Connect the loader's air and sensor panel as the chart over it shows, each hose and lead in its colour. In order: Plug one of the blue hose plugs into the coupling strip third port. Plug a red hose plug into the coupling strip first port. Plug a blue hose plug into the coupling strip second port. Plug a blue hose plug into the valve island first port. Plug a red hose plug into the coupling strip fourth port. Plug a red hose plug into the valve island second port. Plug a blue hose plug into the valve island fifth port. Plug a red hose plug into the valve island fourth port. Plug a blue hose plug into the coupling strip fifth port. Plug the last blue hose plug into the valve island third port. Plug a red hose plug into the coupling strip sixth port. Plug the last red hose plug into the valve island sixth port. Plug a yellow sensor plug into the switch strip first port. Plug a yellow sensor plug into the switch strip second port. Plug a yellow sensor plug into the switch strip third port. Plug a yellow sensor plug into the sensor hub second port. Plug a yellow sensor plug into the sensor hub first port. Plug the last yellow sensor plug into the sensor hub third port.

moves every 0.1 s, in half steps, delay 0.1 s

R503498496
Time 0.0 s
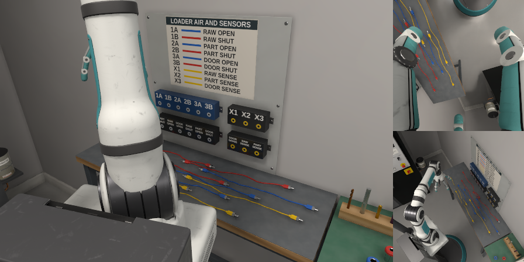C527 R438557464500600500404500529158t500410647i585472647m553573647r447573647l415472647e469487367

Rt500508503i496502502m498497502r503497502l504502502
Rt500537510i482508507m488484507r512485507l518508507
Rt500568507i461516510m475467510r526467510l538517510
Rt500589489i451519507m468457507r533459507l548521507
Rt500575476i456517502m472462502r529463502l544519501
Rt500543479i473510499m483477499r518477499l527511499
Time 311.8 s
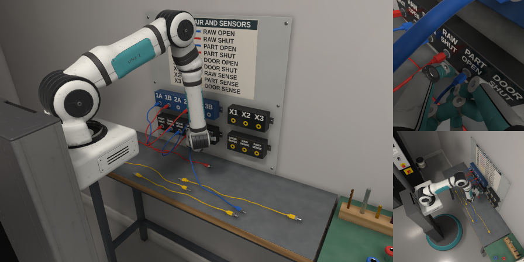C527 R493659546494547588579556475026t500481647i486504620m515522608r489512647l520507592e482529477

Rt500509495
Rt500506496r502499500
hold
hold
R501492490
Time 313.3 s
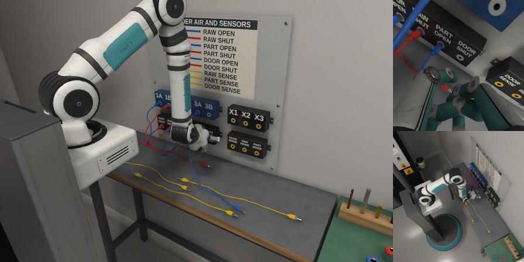C527 R501650524535558574570537438020t500486645i486504620m515522608r492511646l520507592e474512473

R515490456483534489500
R515496456483534489500
R515506456483534491500
R515510456485536494500
R515512456485536494500
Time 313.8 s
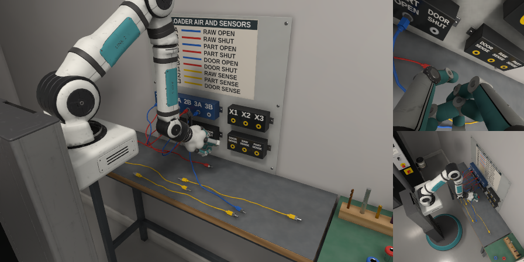C527 R507650511559564549548521415020t500486645i486504620m515522608r492511646l520507592e467509477

R517514454482536495500
R517514454482536495500
R517514456484536498500
R517516456484536500500
R519514456482536499500
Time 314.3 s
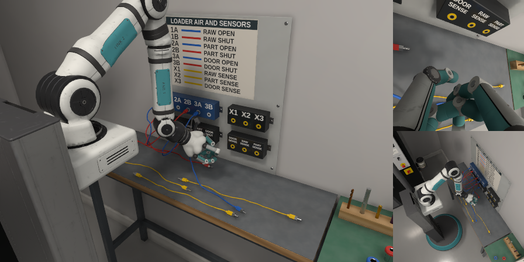C527 R512655498572567517518506402020t500486645i486504620m515522608r492511646l520507592e463511482

R519514456482536499500
R519514456484534502500
R519516456485534504500
R519520454485536504500
R519528452485536504500
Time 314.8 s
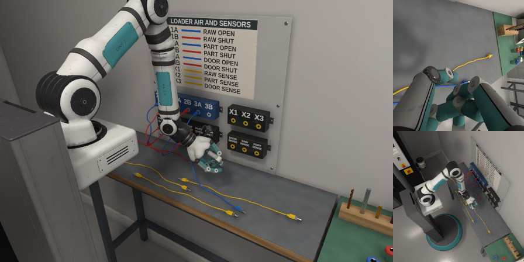C527 R517659485570569482485490402020t500486645i486504620m515522608r492511646l520507592e464516484

R519542450487536504500
R520554448489536504500
R520558448491534505500
R517556452493532505500
R511542463493524503500
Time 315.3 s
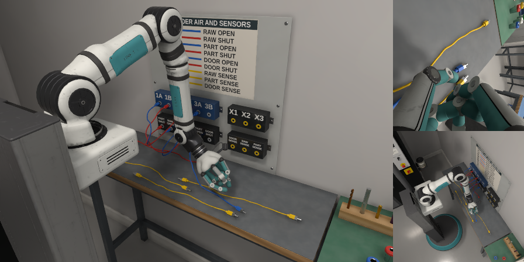C527 R522675470555568452452479415020t500486645i486504620m515522608r492511646l520507592e474531485

R507524477496514501500
R504510488
R501502496500502500500
hold
hold
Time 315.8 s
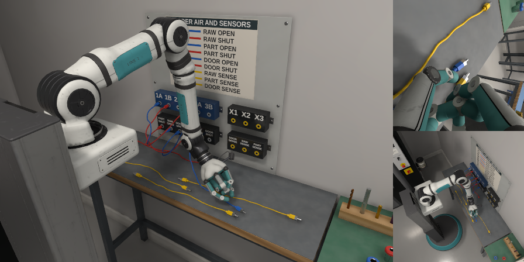C527 R523678468552568449448477417020t500486645i486504620m515522608r492511646l520507592e476535485

R507506493500504502500
R516516486500510502500
R523524483498512502500
R523526481498512502500
R516520484500508502500
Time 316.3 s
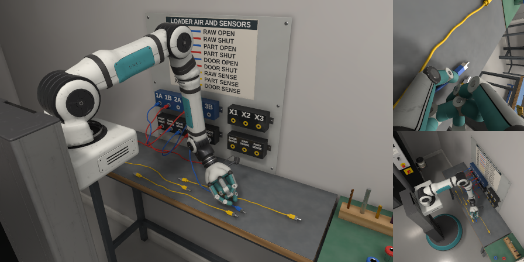C527 R527682465547568443442475422020t500486645i486504620m515522608r492511646l520507592e481541483

R510514487500504502500
R505508491
R503504494
hold
hold
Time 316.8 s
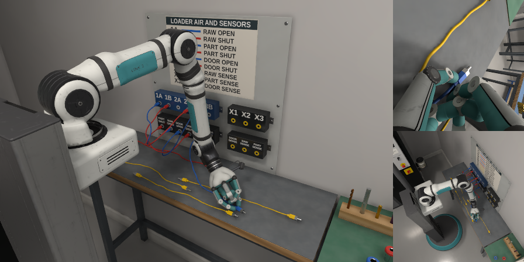C527 R529685463545568442441474423020t500486645i486504620m515522608r492511646l520507592e482543482

Rt500508500r504494499
hold
Rt500506500
Rt500509497r505492498
Rt500514492r504491497
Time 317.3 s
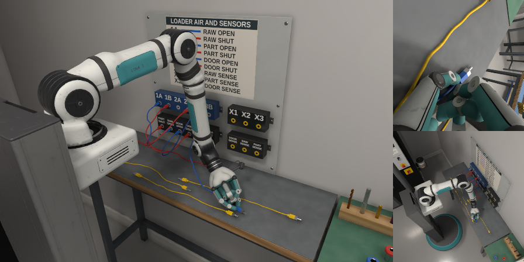C527 R529685463545568442441474423014t500492647i486504620m515522608r495509648l520507592e482543482

Rt500514490r504489496
Rt500511492r506484491
Rt500508494r505483490
Rt500505495r503483491
hold
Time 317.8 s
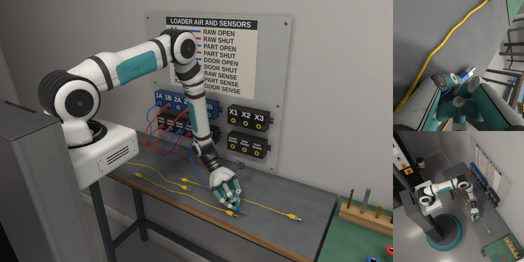C527 R529685463545568442441474423012t500495644i486504620m515522608r495508648l520507592e482543482

hold
R500500498t500495500r497504500
Rt500486503r495507501
Rt500486503
Rt500486502r495506500
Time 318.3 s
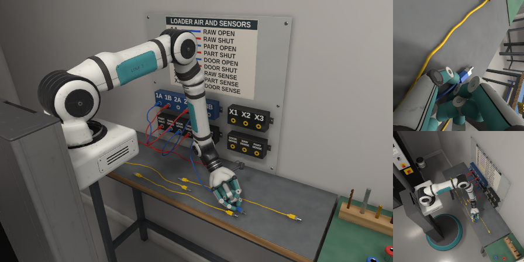C527 R529685463545568442441474423023t500483646i486504620m515522608r492512648l520507592e482543482

Rr497503499
Rt500492500r499500499
Rt500495499r501498500
Rt500497499
hold
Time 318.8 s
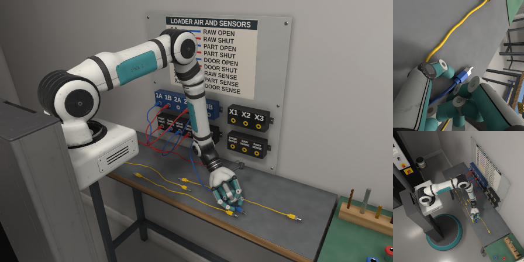C527 R529685463545568442441475423029t500475644i486504620m515522608r490513647l520507592e482543482

Rt500498500r501499500
hold
Rt500497500
hold
R500494498t500497500
R498488500t500498500
R493484503t500499499
R491484507
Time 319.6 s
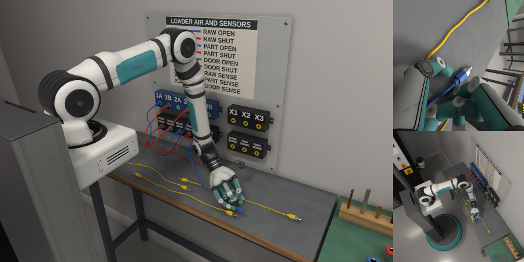C527 R529683463545568443441475423031t500472643i486504620m515522608r491512647l520507592e482541482

R493490505r499501499
R498496502
hold
hold
R498498498t500487500r501498500
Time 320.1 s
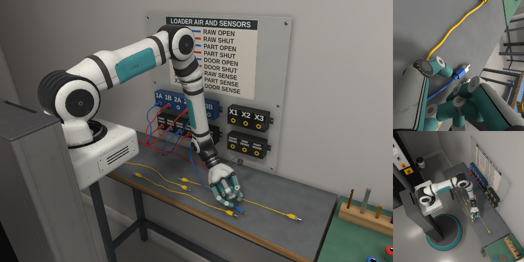C527 R528682465545568442441474423032t500471642i486504620m515522608r491513646l520507592e481540483

Rr501498500
Rt500519493
Rt500525494
Rt500524493
Rt500512496
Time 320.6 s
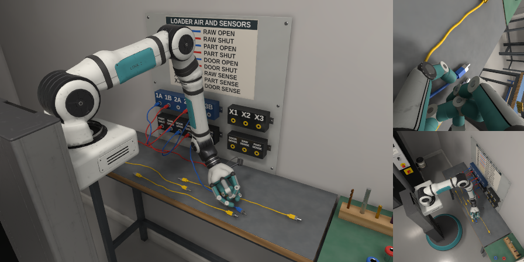C527 R527682465545568442441474423020t500486637i486504620m515522608r492511646l520507592e481540483

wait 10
Rt500501499
Rt500501500
Rt500500502
Rt500499502
Rt500499502
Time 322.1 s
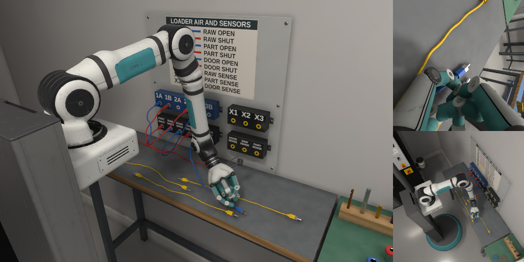C527 R527682465545568442441474423017t500492638i486504620m515522608r492511646l520507592e481540483

Rt500499502
hold
hold
hold
Rt500500501
hold
Rt500495501r498503500
Rt500495501
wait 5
Rt500499501
hold
Rt500499501
Rt500499501
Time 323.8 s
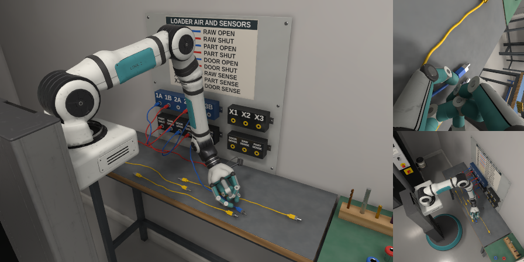C527 R527682465545568442441474423024t500485642i486504620m515522608r490514646l520507592e481540483

Rt500499502
Rt500499502
Rt500503502r502497500
Rt500502502
Rt500501502
Rt500499502
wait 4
Rt500500499
hold
hold
R503504494500508500500
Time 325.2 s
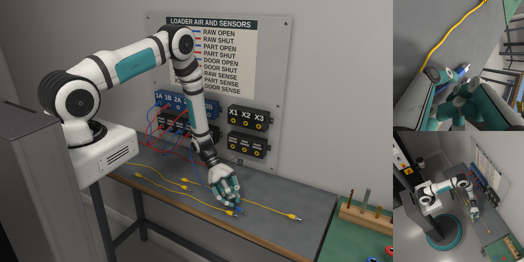C527 R528682464545568442440474424021t500486645i486504620m515522608r492511646l520507592e481540483

R507508491500512500500
R508512489500510500500
R506512489
R503510490
R503504494
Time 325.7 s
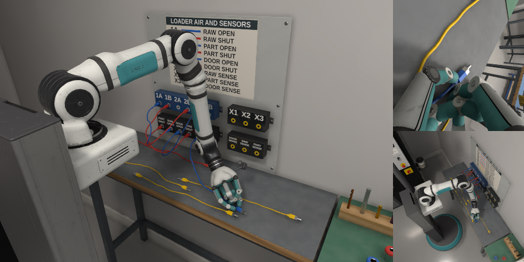C527 R529685462541568439436474428021t500486645i486504620m515522608r492511646l520507592e483544481

hold
hold
hold
Rt500508500r505494499
hold
Rt500506500
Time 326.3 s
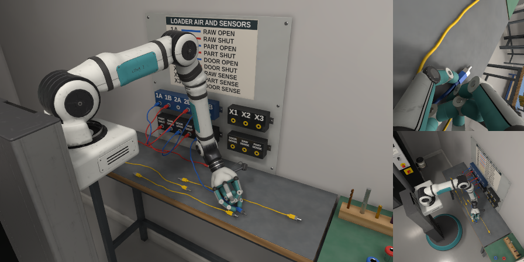C527 R529685462541568439436474428016t500491646i486504620m515522608r494509647l520507592e483544481

Rt500509497r505491497
Rt500515493r505489495
Rt500519488r506487493
Rt500516489r507484490
Rt500511492r505482490
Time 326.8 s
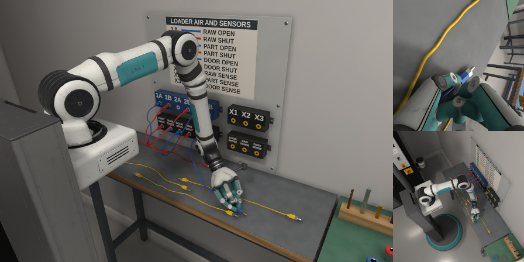C527 R529685462541568439436474428013t500495646i486504620m515522608r494511649l520507592e483544481

Rt500507494
hold
hold
R500492498
R498482500500496498500
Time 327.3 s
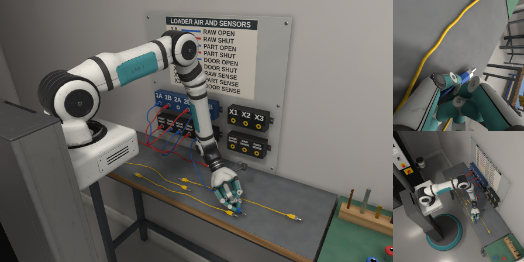C527 R529685462541568439436474428013t500494645i486504620m515522608r494509649l520507592e483544481

R495470505502490500500
R490460511504486503500
R487456516506478503500
R483456522506470503500
R478456525505466505500
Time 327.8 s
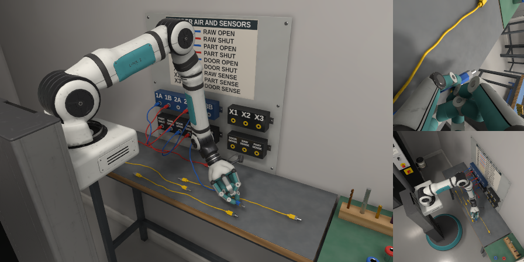C527 R527676466548571448448476418013t500494645i486504620m515522608r492508649l520507592e479531481

R478458525507464507500
R480458525507464507500
R480458525507464507500
R478458527505464507500
R476458529505464507500
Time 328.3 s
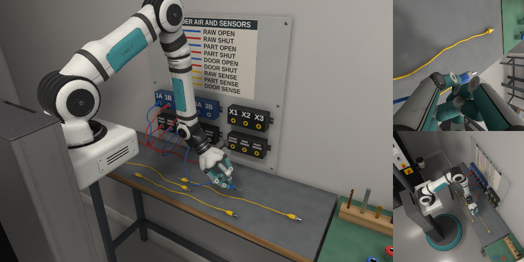C527 R522664474558576472480479404013t500494645i486504620m515522608r492507649l520507592e472515478

R469452532505464507500
R460444537503462507500
R449438541501462506500
R441434546501464506500
R438434548501464506500
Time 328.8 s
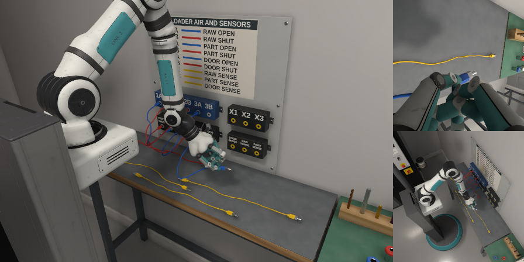C527 R510649486559580495517481403013t500494645i486504620m515522608r492507649l520507592e458497472

R438432548501464506500
R440432548499462506500
R440432548499462504500
R440432550499464504500
R440434550499464506500
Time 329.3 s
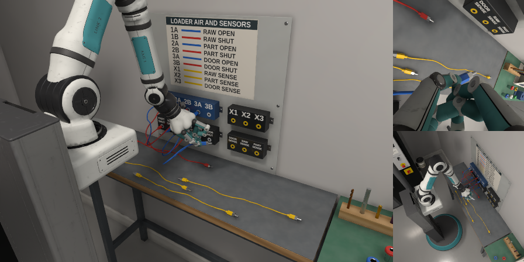C527 R493631500554583515551482416013t500494645i486504620m515522608r492507649l520507592e440482460

R442442554499464506500
R443454560499464504500
R445472571500466502500
R448490579502468500500
R449504586502468498500
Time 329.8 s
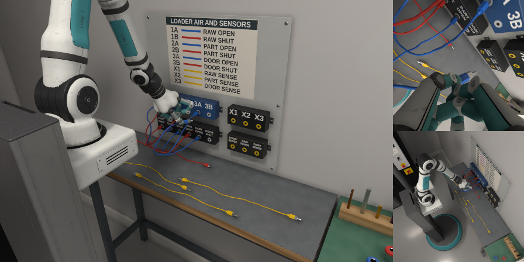C527 R476619518544584530576483437013t500494645i486504620m515522608r492507649l520507592e431477454

R449508587502468498500
R451510588504468499500
R453510586504470499500
R464510578504474501500
R480512570504480501500
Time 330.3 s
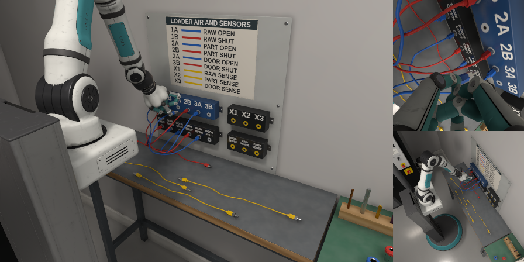C527 R462622543535583544591482462013t500494645i486504620m515522608r492507649l520507592e429483466

R501516559502488500500
R515518547
R520512529
R514506514
R507500505
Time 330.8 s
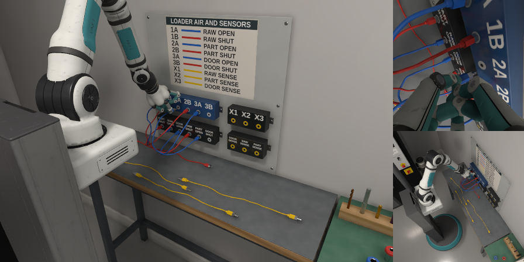C527 R463627557532583547593482468013t500494645i486504620m515522608r492507649l520507592e431489475

hold
hold
hold
hold
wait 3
R505496497502488498500
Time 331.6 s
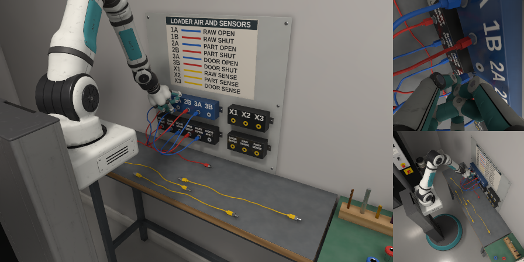C527 R464627558531582548594482470013t500494645i486504620m515522608r492507649l520507592e431489475

R508496497502478498500
R508498497502478500500
R507498497502480500500
R505498497500484500500
R502496498
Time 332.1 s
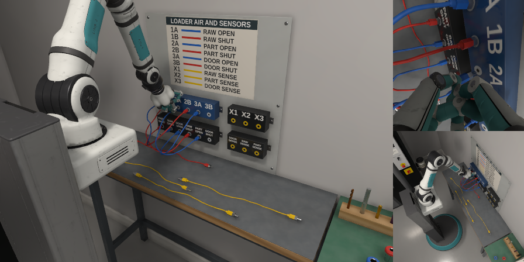C527 R465627558523582553597482486013t500494645i486504620m515522608r492507649l520507592e435489473

hold
hold
hold
R500498498502500500500
R502498498
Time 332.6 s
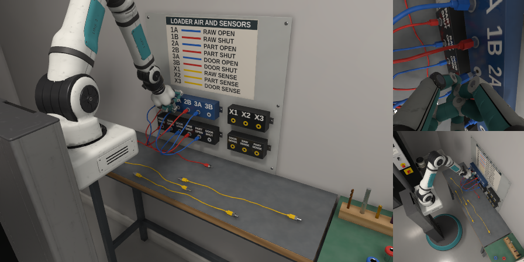C527 R465627558522581554597482487013t500494645i486504620m515522608r492507649l520507592e435489473

R502498498
R504498501
R504498503
R504498503
R504498501
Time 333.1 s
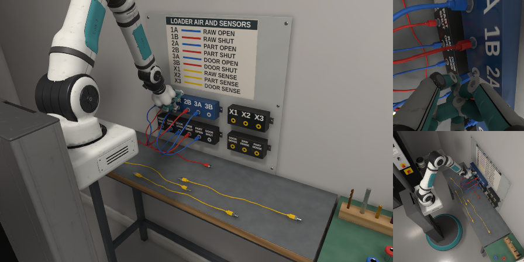C527 R466627559522581554597482486013t500494645i486504620m515522608r492507649l520507592e435489474

R504498501
hold
hold
R500498500507510497500
R500498498511520494500
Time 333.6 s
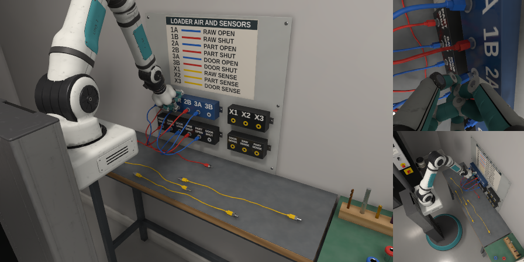C527 R466627560525580554597482483014t500494645i486504620m515522608r491507649l520507592e435490475

R500498498509516495500
hold
R505498497t500503498r507485490
Rt500506495r507484490
Rt500508494
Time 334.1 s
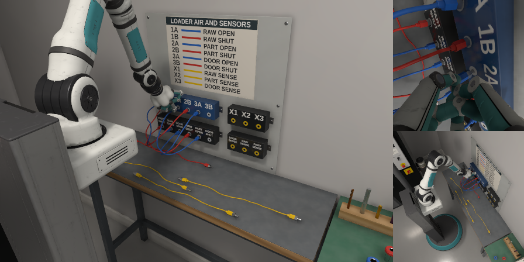C527 R466627560530578555595481476013t500491646i486504620m515522608r493504647l520507592e434490475

Rt500511492r505486491
Rt500514491
R504498503t500515490r505485490
R509496509
R516496516
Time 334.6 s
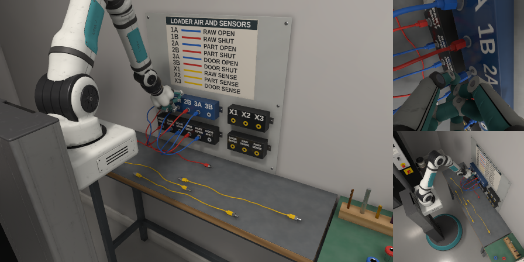C527 R466627560530578555595480476014t500491646i486504620m515522608r492504647l520507592e434490476

R519496521t500508495
R519496521t500509494
R519496519t500511493
R515500518t500514491
Rt500518489
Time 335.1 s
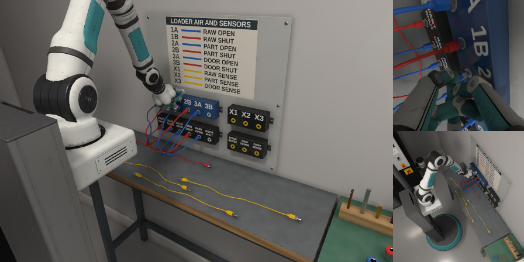C527 R468626563529578555595481476021t500488647i486503620m515522608r483499646l520507592e435491476

R507502507t500521487
R502502498
R499502494
hold
hold
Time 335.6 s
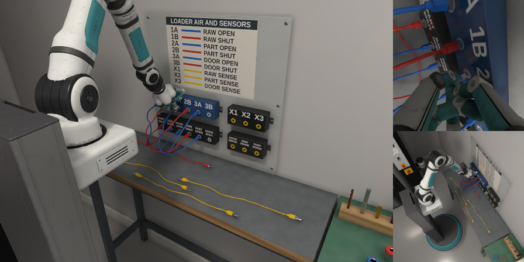C527 R468626563530578555595481476019t500491647i486504620m515522608r483501647l520507592e435491476

hold
R497502490
R494502485
hold
hold
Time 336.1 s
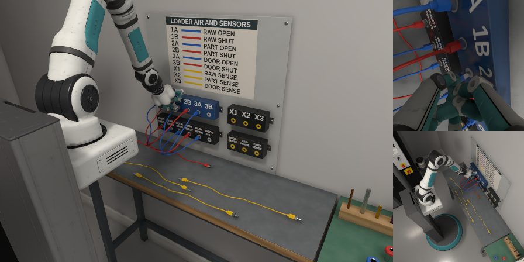C527 R467626562530577556595480476016t500494645i486504620m515522608r486505649l520507592e434490476

hold
Rt500487502r499505500
Rt500486503r501511501
Rt500486503r503512501
R501498496t500487502r501508500
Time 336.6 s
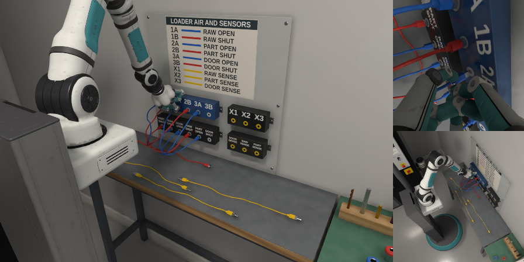C527 R467627561530578555595480476028t500480648i486504620m515522608r489515649l520507592e434490476

Rt500496499r500501498
Rt500502498r500499498
Rt500507496
Rt500506496
Rt500505497
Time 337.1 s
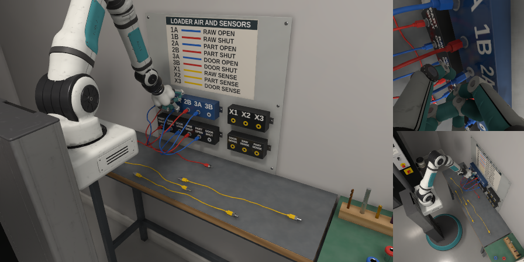C527 R467627561530578555595480476026t500482644i486504620m515522608r489515647l520507592e434490476

Rt500504496
Rt500504496
hold
R501500496500502500500
R499504496507506495500
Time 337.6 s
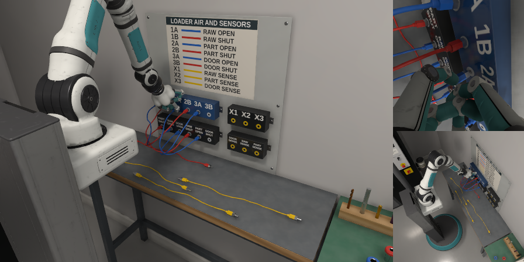C527 R467627561530578555595480475023t500487639i486504620m515522608r489515647l520507592e434490476

R499508496515510492500
R497510493518510490500
R497508493518510488500
Rt500500501
Rt500499501
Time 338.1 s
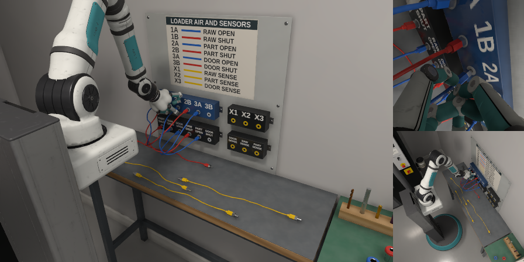C527 R466629560541567562591477465023t500487639i486504620m515522608r489515647l520507592e432494480

Rt500499501
Rt500499501
Rt500499502
Rt500499502
Rt500499502
Rt500498502
Rt500498502
Rt500498502
Rt500507502r505494499
Rt500511501
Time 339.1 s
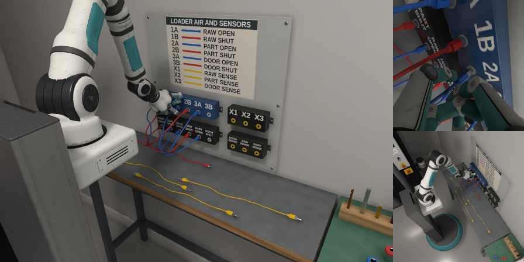C527 R466629560541567562591477465025t500483645i486504620m515522608r489514647l520507592e432494480

Rt500509500r505494499
Rt500504500r505493499
Rt500508496
Rt500514491r504492498
Rr506489495
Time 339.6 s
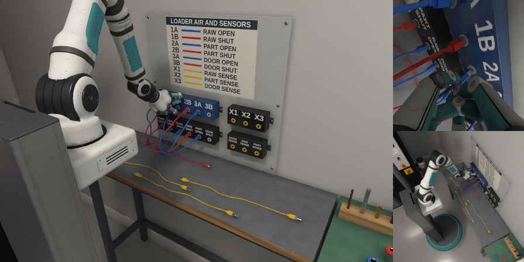C527 R466629560541567562591477465016t500491647i486504620m515522608r493510649l520507592e432494480

Rr508486492
Rt500511492r508485490
hold
hold
R507494507
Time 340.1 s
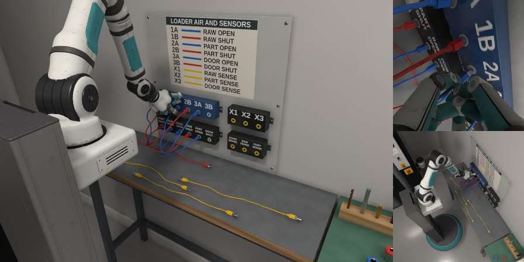C527 R466629560541567562591477465014t500493645i486504620m515522608r494510649l520507592e432494480

R512490514
R517488521t500505496
R520492527t500504496
R521496525t500505496
R519496521t500509494
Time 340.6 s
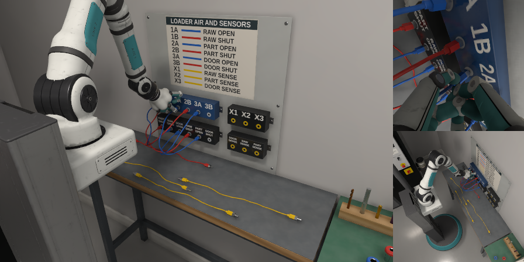C527 R467628562540568561591477466016t500489646i486504620m515522608r491506647l520507592e432494480

Rt500514492
Rt500519489
R510496512
R506496503
R504500499
